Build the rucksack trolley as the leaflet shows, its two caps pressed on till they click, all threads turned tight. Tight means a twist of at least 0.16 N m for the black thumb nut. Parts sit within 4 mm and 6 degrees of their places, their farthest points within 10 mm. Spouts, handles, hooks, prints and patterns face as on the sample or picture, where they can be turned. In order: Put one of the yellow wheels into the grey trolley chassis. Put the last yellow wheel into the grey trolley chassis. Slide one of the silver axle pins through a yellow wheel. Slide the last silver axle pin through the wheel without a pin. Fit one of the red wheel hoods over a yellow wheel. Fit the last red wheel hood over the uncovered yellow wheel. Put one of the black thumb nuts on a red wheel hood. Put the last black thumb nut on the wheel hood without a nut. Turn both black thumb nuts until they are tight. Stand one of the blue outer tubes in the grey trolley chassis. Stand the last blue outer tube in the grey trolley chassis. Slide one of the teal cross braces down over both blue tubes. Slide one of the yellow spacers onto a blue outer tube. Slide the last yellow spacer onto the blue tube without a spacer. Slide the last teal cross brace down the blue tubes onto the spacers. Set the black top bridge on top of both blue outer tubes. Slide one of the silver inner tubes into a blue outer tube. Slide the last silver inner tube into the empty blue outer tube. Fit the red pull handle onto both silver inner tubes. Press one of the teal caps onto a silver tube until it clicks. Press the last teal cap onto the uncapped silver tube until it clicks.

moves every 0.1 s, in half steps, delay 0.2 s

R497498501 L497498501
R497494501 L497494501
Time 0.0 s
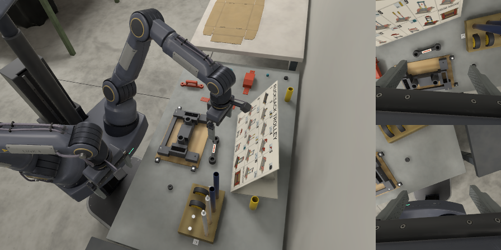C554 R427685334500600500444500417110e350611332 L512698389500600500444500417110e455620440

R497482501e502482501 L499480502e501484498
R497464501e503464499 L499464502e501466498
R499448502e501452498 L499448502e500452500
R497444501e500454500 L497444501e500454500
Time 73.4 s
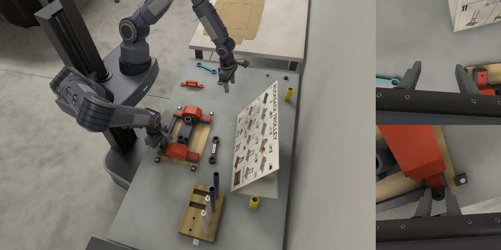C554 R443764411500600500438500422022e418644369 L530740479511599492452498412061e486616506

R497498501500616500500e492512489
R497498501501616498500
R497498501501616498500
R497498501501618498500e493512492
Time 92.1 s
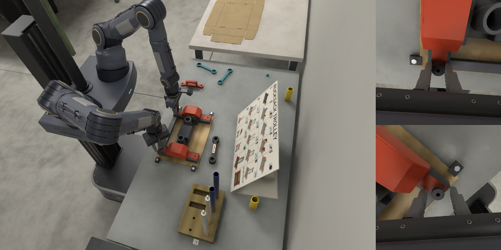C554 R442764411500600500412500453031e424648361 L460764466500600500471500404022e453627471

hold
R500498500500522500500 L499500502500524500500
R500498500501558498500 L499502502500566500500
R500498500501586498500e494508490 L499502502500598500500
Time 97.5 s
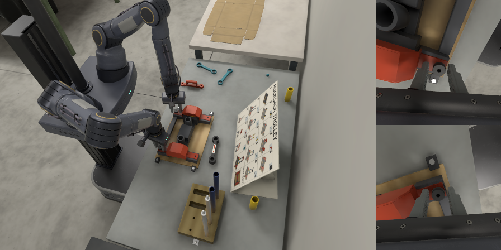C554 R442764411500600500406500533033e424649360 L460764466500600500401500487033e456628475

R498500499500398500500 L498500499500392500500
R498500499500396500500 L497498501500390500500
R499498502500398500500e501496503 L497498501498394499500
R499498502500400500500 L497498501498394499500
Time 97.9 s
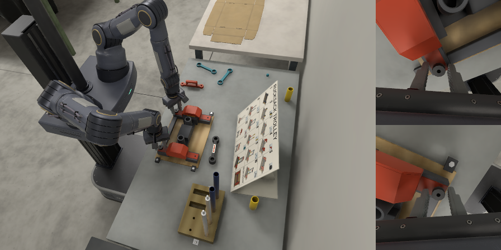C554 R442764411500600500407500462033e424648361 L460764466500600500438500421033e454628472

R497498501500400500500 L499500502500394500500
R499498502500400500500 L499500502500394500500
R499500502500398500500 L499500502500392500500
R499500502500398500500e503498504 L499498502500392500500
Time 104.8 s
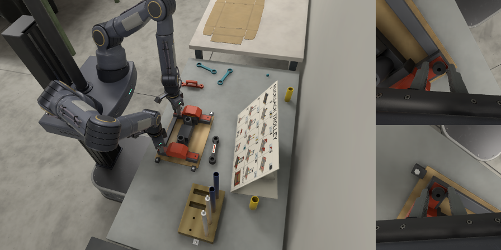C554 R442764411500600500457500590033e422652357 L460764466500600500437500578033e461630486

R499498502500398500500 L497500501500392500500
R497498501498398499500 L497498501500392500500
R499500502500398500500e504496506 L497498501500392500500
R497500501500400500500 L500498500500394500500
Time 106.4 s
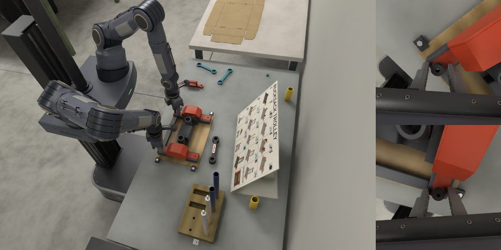C554 R443764411500600500519500402033e425646363 L460764466500600500558500419033e452628469

hold
hold
R499498502500502500467 L499500502498500499467
hold
L497500501500500500500
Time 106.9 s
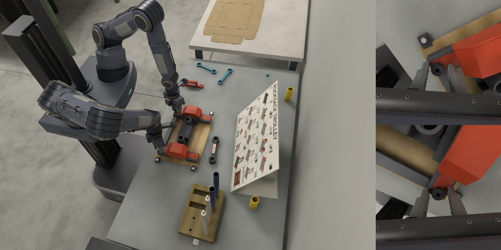C554 R442764411500600500529500404033e425646363 L460764466500600500567500425033e452628468

hold
hold
hold
hold
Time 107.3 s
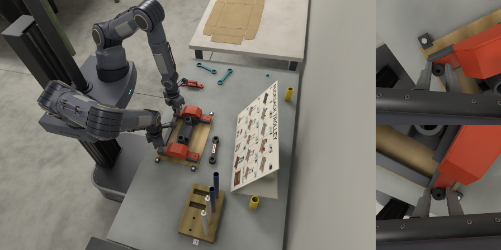C554 R443764411500600500529500404023e425646363 L460764466500600500567500426022e452628468

hold
R497500501500524500500 L498498499500526500500
R497500501500568500500e498510495 L498498499500570500500
R497500501500602500500 L498498499500602500500
R497500501500614500500 L498498499500614500500
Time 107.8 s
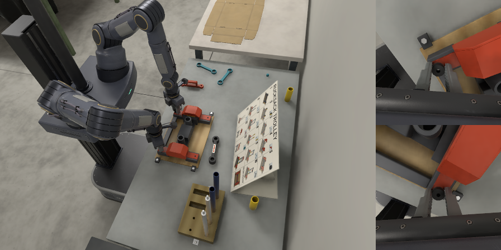C554 R443764411500600500523500403022e425646363 L460764466500600500562500422022e452628469

R497500501500616500500e497510492 L498498499500618500500
R497500501500616500500 L498498499500616500500
R497500501500618500500 L500498500500616500500
R497500501500618500500e496510491 L499498502500616500500
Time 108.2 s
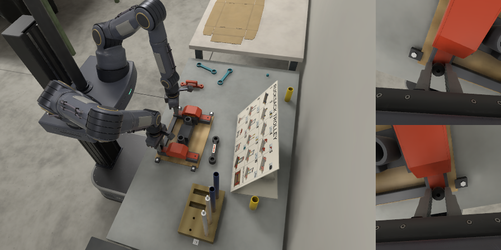C554 R443764411500600500450500413022e425647362 L460764466500600500491500400022e453628471

R497500501500618500500 L499498502500616500500
R497500501500618500500 L499498502500616500500
R497500501500618500500e497512492 L499498502500616500500
R499500502500618500500 L501498503500616500500
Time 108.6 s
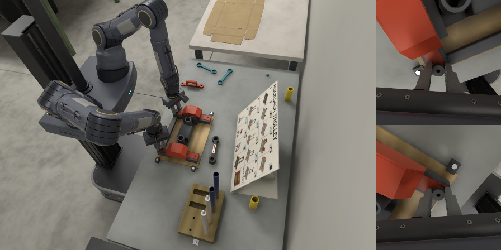C554 R443764411500600500401500489022e424649360 L460764466500600500414500448022e455628474

R499500502500618500500 L501498503500618500500e519504532
R499500502500618500500 L501498503500616500500
R499500502500618500500e495514488 L501498503500616500500
R499500502500618500500 L501498503500616500500
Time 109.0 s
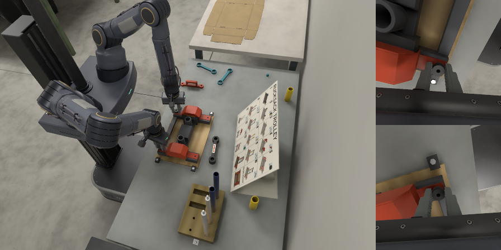C554 R443764411500600500418500557022e423651359 L460764466500600500402500518022e457628477

R499500502500616500500 L502498501500614500500
R499500502500618500500e493514487 L504498502500616500500
R499500502500618500500 L504498502500616500500
R499500502501618498500 L504498502500618500500
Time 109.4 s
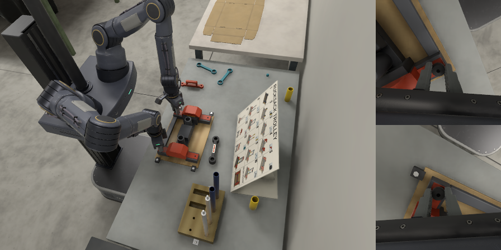C554 R442764411500600500486500599022e422653357 L459765466500600500446500584022e461630484

R499500502501618498500e494516490 L504498502500618500500
R499500502500618500500 L504498500500616500500
R499500502500616500500 L503498499500614500500
R499500502501618498500e491518487 L503498499500616500500
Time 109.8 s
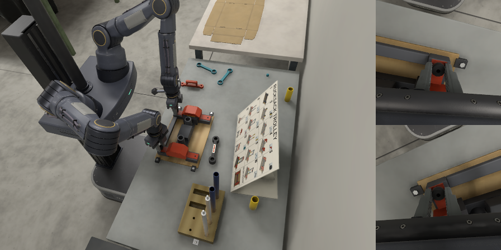C554 R442764411500600500571500570022e421656354 L459765466500600500536500593022e466633495

R499500502500600500500 L503498499500600500500
R499500502500566500500 L503498499500566500500
R499500502500540500500 L503498499500538500500
R499500502500530500500 L503498499500530500500
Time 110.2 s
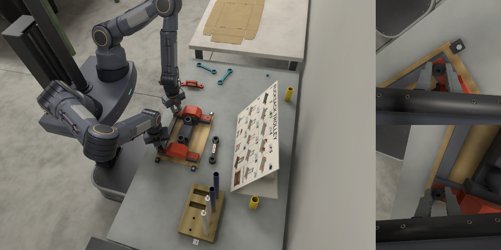C554 R442764411500600500600500509022e420659353 L460765466500600500587500550022e467635499

R499500502500528500500 L501498498500528500500
R495502504500528500500e484542478 L501498498500528500500
R495502506500528500500e441644445 L501498498500526500500
R497502505500528500500e410710443 L501498498500528500500
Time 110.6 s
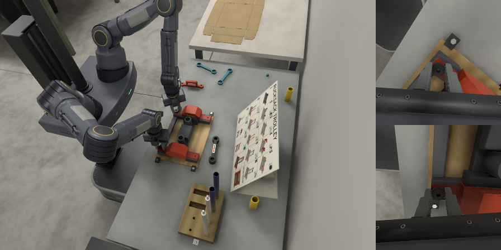C554 R443764411500600500598500481022e418662351 L460765466500600500597500523022e468636500

R499500502503524499500e421674471 L501498498500520500500
R499500502503512499500e458586494 L501498498500510500500
hold
hold
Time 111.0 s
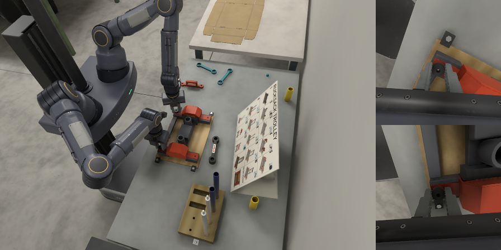C554 R443764411500600499594500465022e407690344 L460765466500600500600500507022e468636500

R499500502503500499511 L501498498500496500511
hold
hold
hold
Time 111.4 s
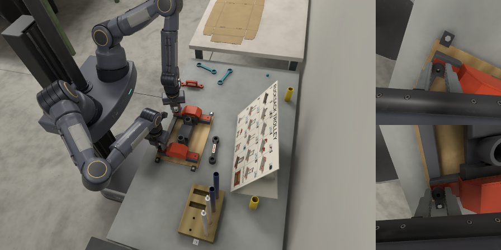C554 R442764411500600499593500463022e405693344 L460765466500600500600500506022e468636500

L500500500500498500500
L497500501
R497498501
R497498501498474499500 L496498503500472500500
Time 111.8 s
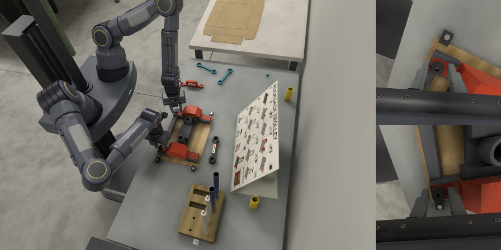C554 R443764411500600500593500463033e405693344 L460765466500600500600500506033e468636500

R497498501498436499500 L496498503500432500500
R499498502500408500500e515470501 L497498501500402500500
R499498502500398500500 L498500499500392500500
R500498500500398500500 L499500502500390500500
